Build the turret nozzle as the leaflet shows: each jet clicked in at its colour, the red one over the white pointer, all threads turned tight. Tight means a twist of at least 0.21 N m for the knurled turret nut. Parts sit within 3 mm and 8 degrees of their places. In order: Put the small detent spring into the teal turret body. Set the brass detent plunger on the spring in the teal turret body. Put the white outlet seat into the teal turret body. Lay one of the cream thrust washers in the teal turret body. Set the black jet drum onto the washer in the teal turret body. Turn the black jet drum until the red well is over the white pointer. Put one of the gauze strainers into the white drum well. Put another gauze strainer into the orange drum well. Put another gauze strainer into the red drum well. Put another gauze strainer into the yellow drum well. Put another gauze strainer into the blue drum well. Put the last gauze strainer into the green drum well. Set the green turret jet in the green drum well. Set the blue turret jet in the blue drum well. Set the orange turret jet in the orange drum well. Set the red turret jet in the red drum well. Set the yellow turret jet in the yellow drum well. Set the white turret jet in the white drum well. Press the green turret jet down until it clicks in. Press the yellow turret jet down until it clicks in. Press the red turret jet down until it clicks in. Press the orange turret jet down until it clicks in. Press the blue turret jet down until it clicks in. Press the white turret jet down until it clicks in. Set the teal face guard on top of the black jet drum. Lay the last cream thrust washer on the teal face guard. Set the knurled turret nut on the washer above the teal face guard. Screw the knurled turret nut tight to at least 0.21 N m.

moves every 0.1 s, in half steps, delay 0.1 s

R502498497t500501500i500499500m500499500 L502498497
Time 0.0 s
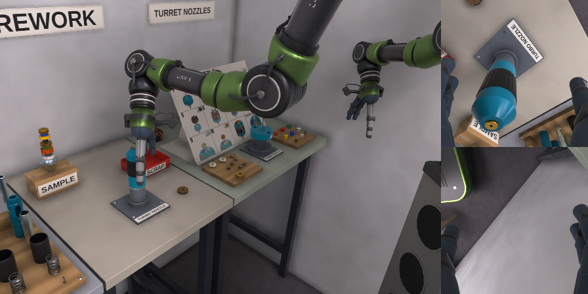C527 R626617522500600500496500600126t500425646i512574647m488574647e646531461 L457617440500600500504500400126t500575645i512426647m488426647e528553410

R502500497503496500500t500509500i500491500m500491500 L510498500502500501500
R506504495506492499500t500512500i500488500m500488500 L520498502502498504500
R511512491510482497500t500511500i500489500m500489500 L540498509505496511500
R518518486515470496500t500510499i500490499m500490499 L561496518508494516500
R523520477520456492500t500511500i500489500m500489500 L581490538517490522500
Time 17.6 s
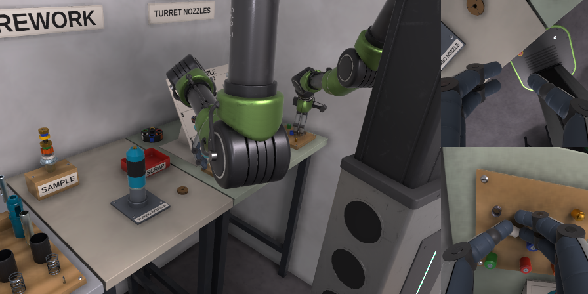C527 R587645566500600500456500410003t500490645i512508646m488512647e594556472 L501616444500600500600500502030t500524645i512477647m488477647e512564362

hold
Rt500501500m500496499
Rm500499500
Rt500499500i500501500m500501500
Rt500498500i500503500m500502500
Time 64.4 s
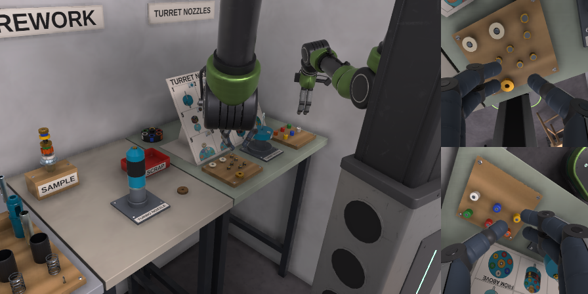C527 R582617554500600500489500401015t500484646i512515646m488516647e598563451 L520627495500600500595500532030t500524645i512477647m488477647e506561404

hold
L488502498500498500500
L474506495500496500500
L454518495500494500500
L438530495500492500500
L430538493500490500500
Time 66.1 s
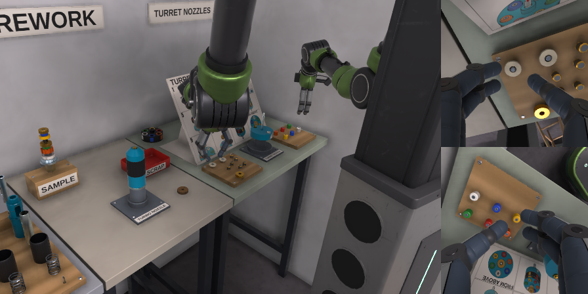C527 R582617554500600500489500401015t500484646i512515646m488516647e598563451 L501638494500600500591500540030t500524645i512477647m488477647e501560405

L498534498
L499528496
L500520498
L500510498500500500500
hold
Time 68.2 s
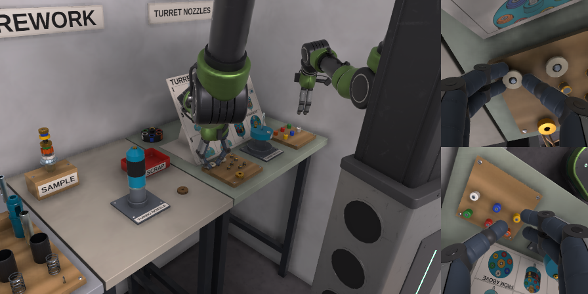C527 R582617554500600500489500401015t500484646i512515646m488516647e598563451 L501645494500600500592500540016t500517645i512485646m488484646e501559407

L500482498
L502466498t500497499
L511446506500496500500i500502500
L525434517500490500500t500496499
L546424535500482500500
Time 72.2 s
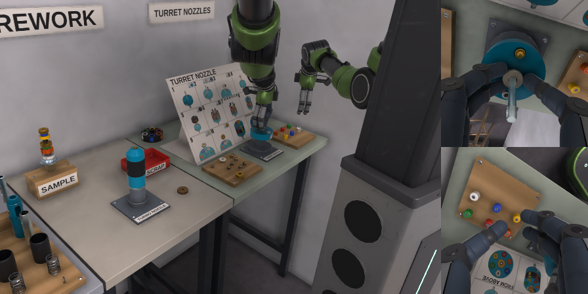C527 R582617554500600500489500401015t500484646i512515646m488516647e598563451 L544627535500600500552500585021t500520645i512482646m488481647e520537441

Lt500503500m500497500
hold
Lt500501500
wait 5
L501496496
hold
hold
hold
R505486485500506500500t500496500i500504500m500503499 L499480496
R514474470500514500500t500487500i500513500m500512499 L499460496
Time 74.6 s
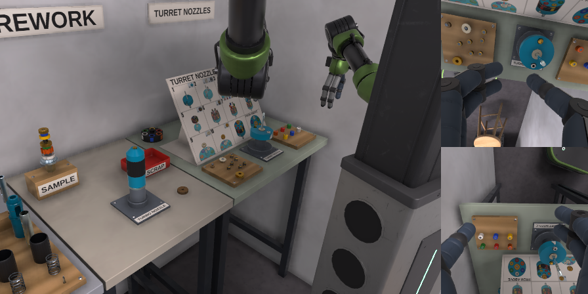C527 R601593522500600500437500423092t500445646i512554647m488554647e603565427 L531592521500600501563499577028t500523645i512478646m488478647e512553422

R534458437498530500500 L428426426498524500500
R525468456500522500500 L432432430498522500500
R513482474500514500500 L444444443498518502500
L457460457498512502500
L476476475
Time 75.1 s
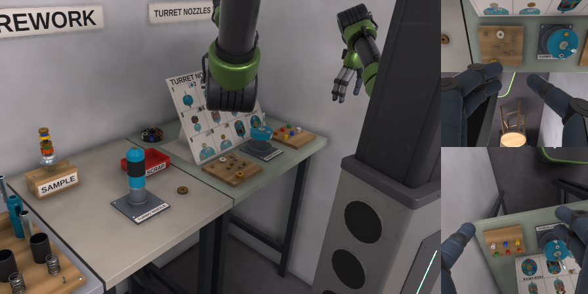C527 R606587513499600501425500434092t500445646i512554647m488554647e603564422 L518578507500600500574500567028t500523645i512478646m488478647e506556415

R500498498 L490488488
L497496495500502500500
hold
hold
hold
B500500504
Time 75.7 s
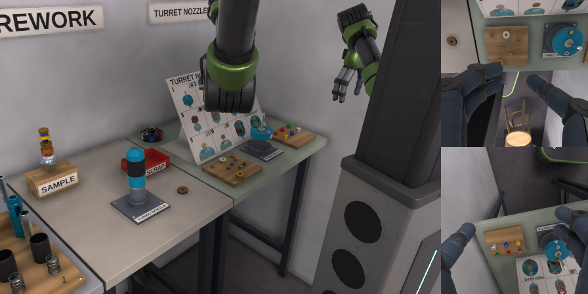C527 R606587513500600500425500434092t500445646i512554647m488554647e603564422 L517577506500600500575500566028t500523645i512478646m488478647e506556415

B500500512
B500500521
L499498496 B501500529
B501500537
B501500544
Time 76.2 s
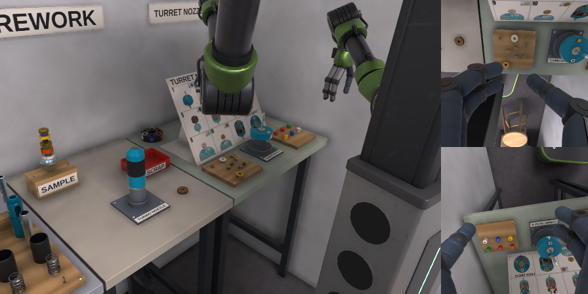C527 R594587517499600500431500428092t500445646i512554647m488554647e600564426 L506577501500600500569500572028t500523645i512478646m488478647e504556410

B500500551
B501500558
B501500564
B501500568
B501500572
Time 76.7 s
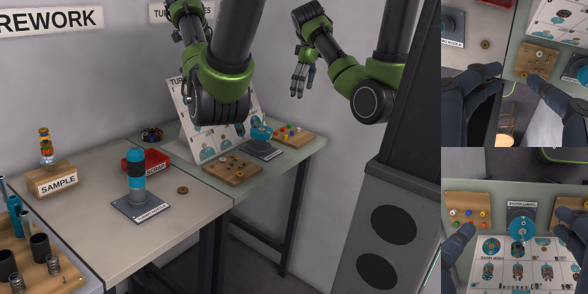C527 R564587520500600500449500414092t500445646i512554647m488554647e590564433 L482577485500600500551500586028t500523645i512478646m488478647e500556396

B501500576
B501500579
B501500580
B501500581
B501500581
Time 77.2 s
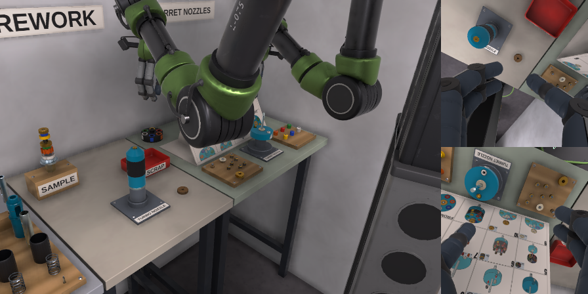C527 R524587514500600500477500403092t500445646i512554647m488554647e575564439 L456577456500600500523500597028t500523645i512478646m488478647e500556376

B501500580
B501500577
B501500574
B502500571
B501500567
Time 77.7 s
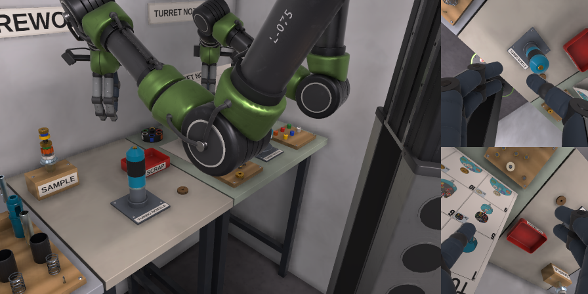C527 R488587498500600500507500400092t500445646i512554647m488554647e559564440 L440577422500600500493500600028t500523645i512478646m488478647e506556359

B501500561
B501500554
B501500548
B500500541
B500500534
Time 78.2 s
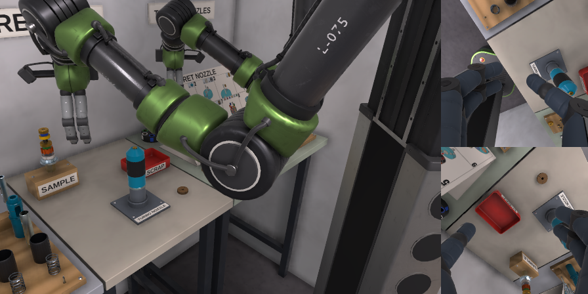C527 R468587480500600500526500404092t500445646i512554647m488554647e548564438 L436577397500600500473500596028t500523645i512478646m488478647e513556348

B500500526
B501499517
B501499508
B504497502
B513492500
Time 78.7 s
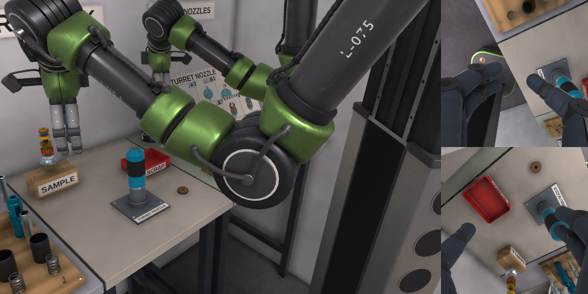C527 R462587475500600500532500405092t500445646i512554647m488554647e545564438 L435577390500600500468500595028t500523645i512478646m488478647e514556345

B521487499
B520487499
R493504504
hold
hold
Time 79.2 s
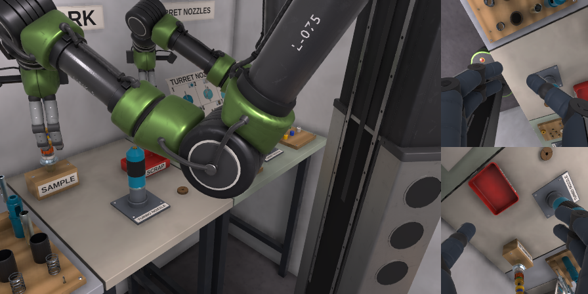C527 R452588480501600499532499405092t500445646i512554647m488554647e537564441 L424578395501600500468501595028t500523645i512478646m488478647e506556349

hold
hold
hold
hold
hold
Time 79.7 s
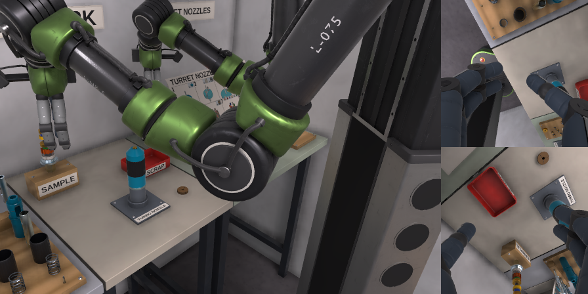C527 R455587478500600500532500405092t500445646i512554647m488554647e537564441 L427577393500600500468500595028t500523645i512478646m488478647e507556349

hold
hold
hold
hold
hold
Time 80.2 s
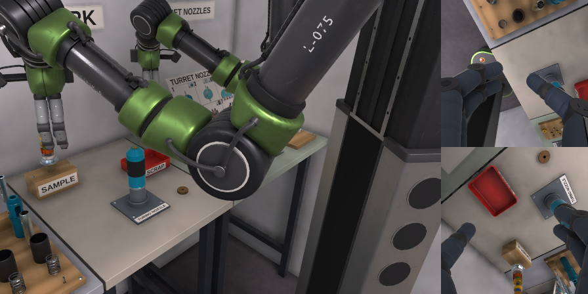C527 R455587479500600500532500405092t500445646i512554647m488554647e538564441 L428577393500600500468500595028t500523645i512478646m488478647e507556349

E493500
E472500
E442500
E409500
E381500
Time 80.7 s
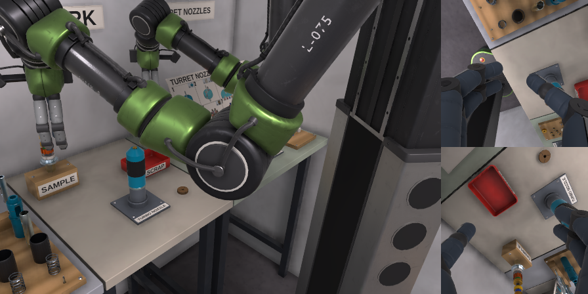C527 R454587479500600500532500405092t500445646i512554647m488554647e538564441 L427577393500600500468500595028t500523645i512478646m488478647e507556349

E363500
E356500
E361500
E378500
E406500
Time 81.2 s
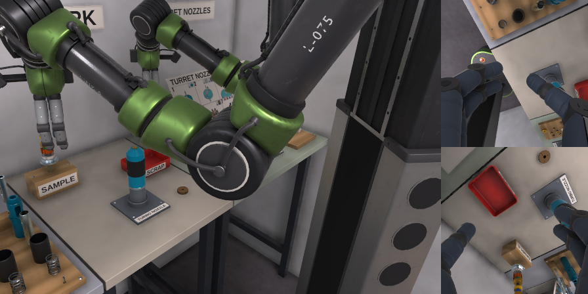C527 R454587479500600500532500405092t500445646i512554647m488554647e537564441 L427577393500600500468500595028t500523645i512478646m488478647e507556349

E442500
hold
hold
hold
hold
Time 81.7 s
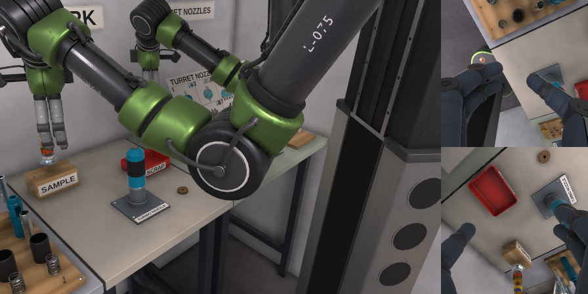C527 R455587479500600500532500405092t500445646i512554647m488554647e537564441 L427577393500600500468500595028t500523645i512478646m488478647e507556349

L502498498
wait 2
R499498512500504500500
R494498527500510500500
R484500554500520500500
R476504575500528500500
R468510595500534500500
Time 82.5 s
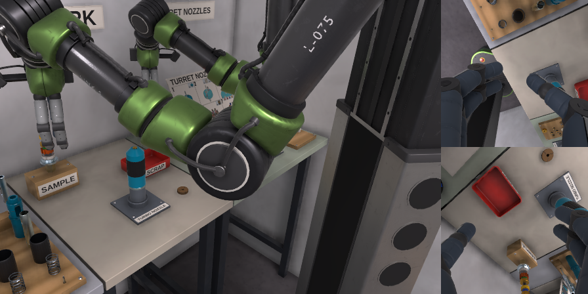C527 R453587485500600499524499403092t500445646i512554647m488554647e531565442 L427577393500600500468500595028t500523645i512478646m488478647e507556349

R463516609502538500500
R461520616502540500500
R461522618502538500500
R461526618502538500500
R459532616502536500500
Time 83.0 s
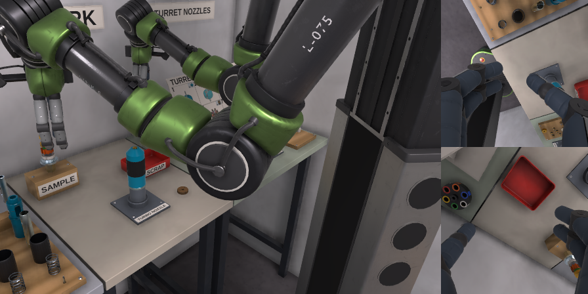C527 R443592509500600499496499400092t500445646i512554647m488554647e512563452 L427577393500600500468500595028t500523645i512478646m488478647e507556349

R462540613502536500500
R467546609502534500500
R475558599502534500500
R488568587502534500500
R501582572502532500500
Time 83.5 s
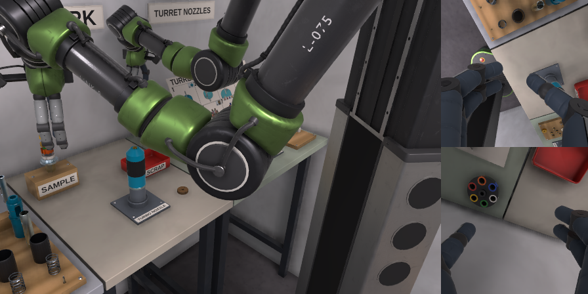C527 R435603533500600499470499405092t500445646i512554647m488554647e498557466 L427577394500600500468500595028t500523645i512478646m488478647e507556349

R514594558502532500500
R525602544502530500500
R531604535502530500500
R531598527502528500500
R530592523502526500500
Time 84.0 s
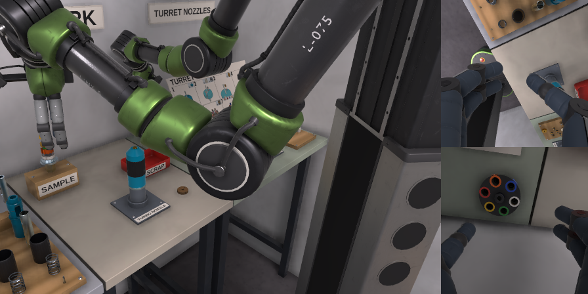C527 R438624545500600500448500415092t500445646i512554647m488554647e493553474 L427577393500600500468500595028t500523645i512478646m488478647e507556349

R525574518502520500500
R522556513500514500500
R515532505500508500500
R508514502
hold
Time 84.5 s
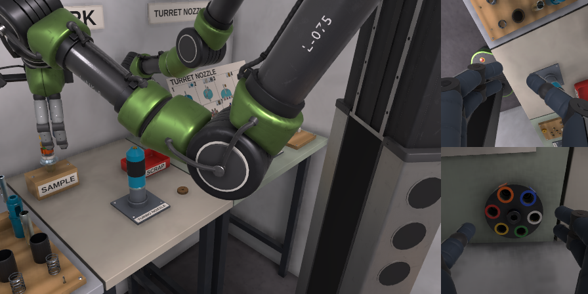C527 R442638549500600500438500422092t500445646i512554647m488554647e490550479 L427577394500600500468500595028t500523645i512478646m488478647e507556349

hold
hold
R501510496
R501522496
R501532496
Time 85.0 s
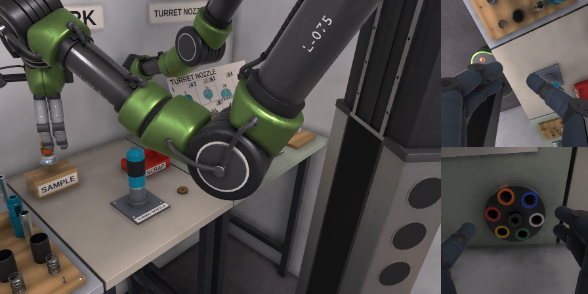C527 R443640549500600500438500422092t500445646i512554647m488554647e489549480 L427577393500600500468500595028t500523645i512478646m488478647e507556349

R500532498
R503526497
R503518497
R503510497
hold
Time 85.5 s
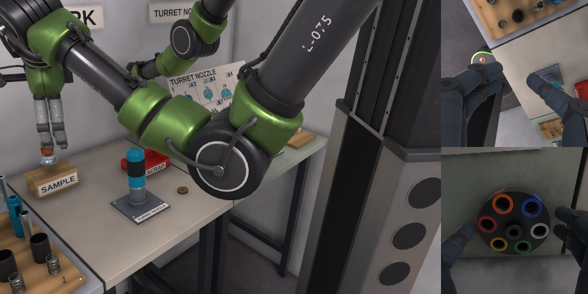C527 R443646548500600500438500422092t500445646i512554647m488554647e485545483 L427577394500600500468500595028t500523645i512478646m488478647e507556349

hold
Rt500503500i500497500m500497500
Rt500511500i500489500m500489500
hold
Rt500501500i500499500m500499500
Rt500503500i500498500m500498500
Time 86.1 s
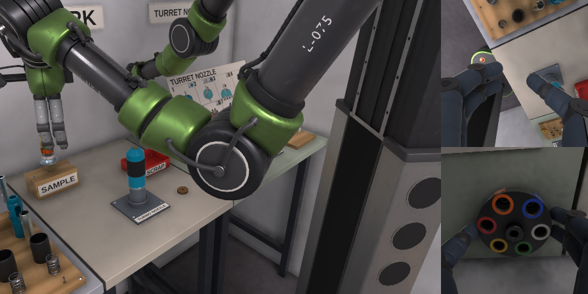C527 R442646548500600500438500422079t500451646i512547647m488547647e485545484 L427577393500600500468500595028t500523645i512478646m488478647e507556349

Rt500510500i500493500m500494500
Rt500513499i500490500m500491500
hold
Rt500515498i500487499m500487499
Ri500486499
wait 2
R502478498500498500500 L514504484500504500500
R503460497500494500500 L527512471500506500500
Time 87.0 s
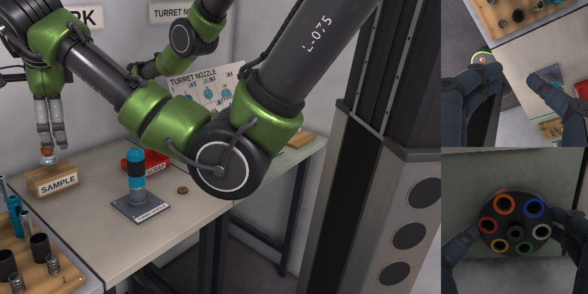C527 R442646548500600500438500422074t500454645i512546647m488545647e485545484 L427577393500600500468500595028t500523645i512478646m488478647e507556349

R502442492500484502500 L545526450500512500500
R501434488500474502500 L561538435500516500500
R499428485502464500500 L571550423500518500500
R495428485502460500500 L575556418500520500500
R493430486500456500500 L575560416500520500500
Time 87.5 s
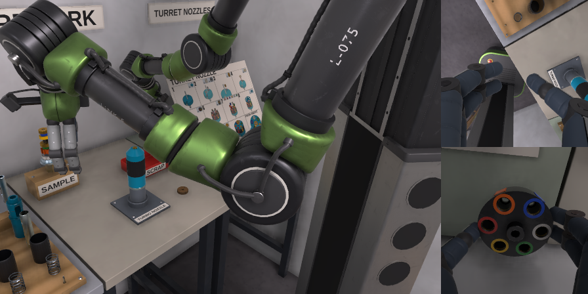C527 R442632546500600500455500411074t500454645i512546647m488545647e495554473 L440586380500600500480500598028t500523645i512478646m488478647e521562341

R490432488500456500500 L575562418500520500500
R486434487500454500500 L574564420500520500500
R485436485500454500500 L572564419500520500500
R482436480500454500500 L570562423500520498500
R481436472500456500500 L566558428500518498500
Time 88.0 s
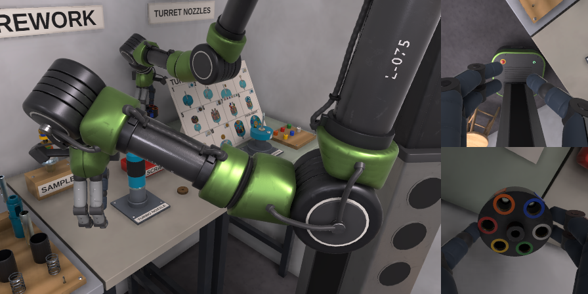C527 R438618544500600500488500401074t500454645i512546647m488545647e500558468 L456600362500600500495500600028t500523645i512478646m488478647e540565335

R482434459500456500500 L553548442500514500500
R483434445500456500500 L540536457498510500500
R489434426500458502500 L524520474
R497438409500462502500
R504444393500468500500
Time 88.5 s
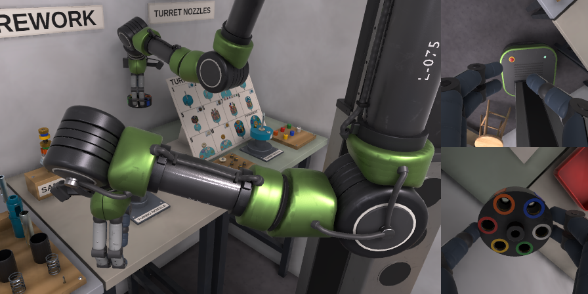C527 R435605531500600500520500402074t500454645i512546647m488545647e506561460 L463607354500600500502500600028t500523645i512478646m488478647e548565335

R513450382500472500500
R518458375498476500500
R523464374498478500500
R525470372498480500500
R525474372498482500500
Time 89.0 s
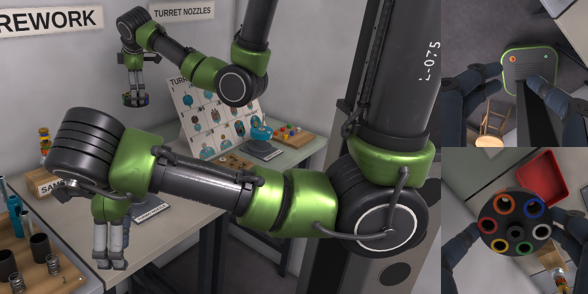C527 R439596504500600501538501408074t500454645i512546647m488545647e519564448 L464607354500600500502500600028t500523645i512478646m488478647e548565335

R525476370498482500500
R523478370498482500500
R523480370498482500500
R523480372498482500500
R523480372498482500500
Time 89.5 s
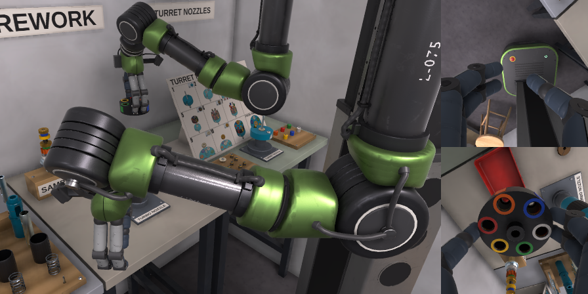C527 R444591476500600500551500414074t500454645i512546647m488545647e532565443 L464607354500600500502500600028t500523645i512478646m488478647e548565335

R523482374498484500500
R521484382498484500500
R518486395498486500500
R515488417498488502500
R511492439
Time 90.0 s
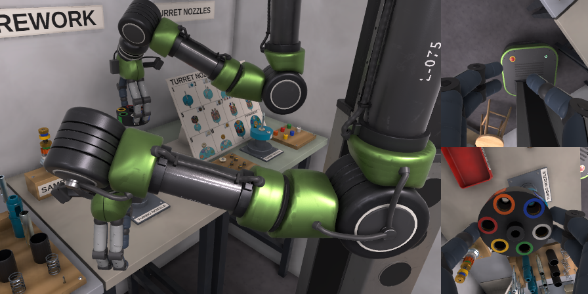C527 R448587452500600500561500421074t500454645i512546647m488545647e539564445 L464607354500600500502500600028t500523645i512478646m488478647e548565335

R507494465500496500500
hold
hold
R502500500498500500500
hold
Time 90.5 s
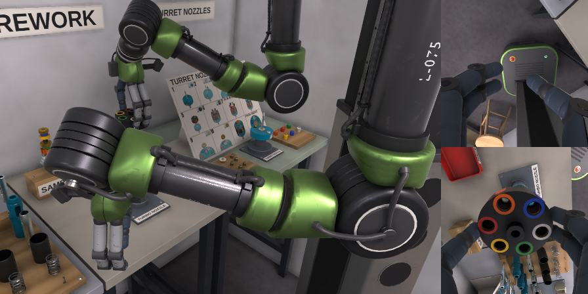C527 R449587447500600500563500422074t500454645i512546647m488545647e539564446 L463607354500600500502500600028t500523645i512478646m488478647e548565335

R502498500
hold
hold
L500500500
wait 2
L502500500
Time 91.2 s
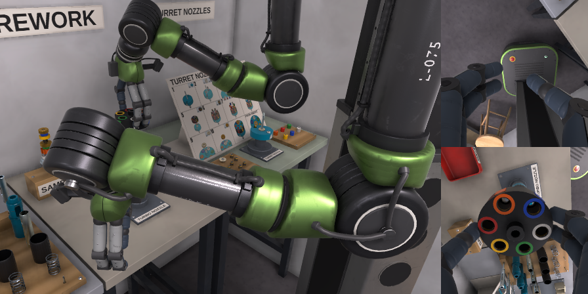C527 R449587448500600500563500422074t500454645i512546647m488545647e539564446 L463607354500600500502500600028t500523645i512478646m488478647e548565335

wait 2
B497499500
B488495500
B475490500
B462485500
B453482500
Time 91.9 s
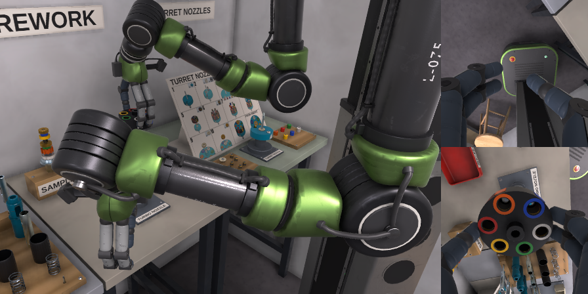C527 R455587451501600500563500422074t500454645i512546647m488545647e549564451 L469608357501600500502500600028t500523645i512478646m488478647e558565340

B447479500
B444478500
B445479501
L494502499 B451481501
B459484500
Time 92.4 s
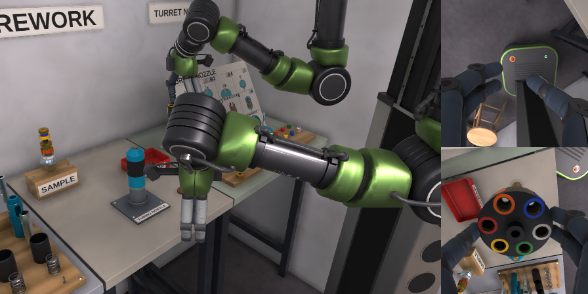C527 R484587468500600500563500422074t500454645i512546647m488545647e575564467 L498607374500600500502500600028t500523645i512478646m488478647e585565356

B468488500
B480492500
B492496499
B499496492
B501492481
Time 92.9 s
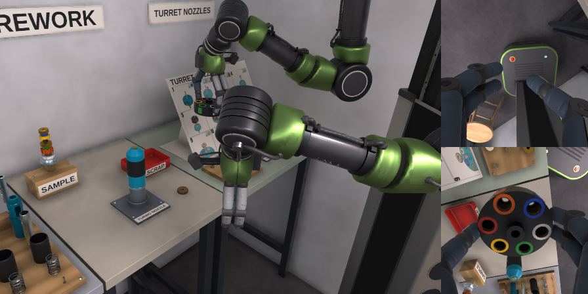C527 R496587475500600500562500422074t500454645i512546647m488545647e585564473 L510607381500600500502500600028t500523645i512478646m488478647e593565362

B500485468
B498479456
B497474446
B496470437
B496467431
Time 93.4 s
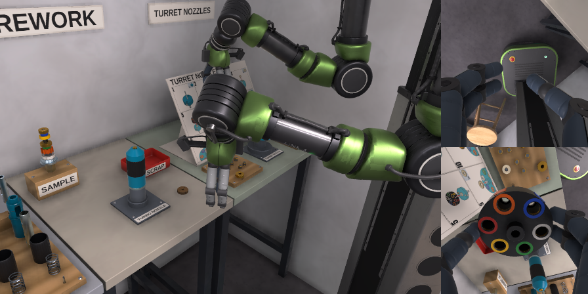C527 R504587500500600500549500413074t500454645i512546647m488545647e594564486 L503607406500600500518500598028t500523645i512478646m488478647e583565376

B496466427
B496466426
B496466426
B496467429
B497470435
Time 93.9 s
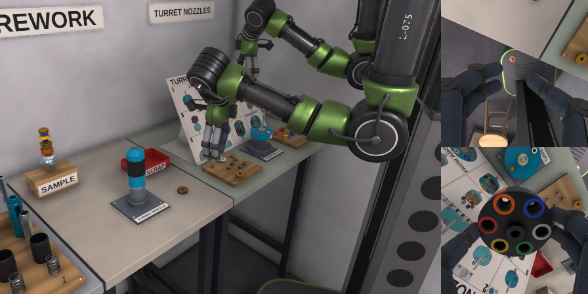C527 R531587543500600500523499403074t500454645i512546647m488545647e614564504 L504608452500600500544500590028t500523645i512478646m488478647e572565401

B497473442
B498477451
B498482462
B499489474
B500495487
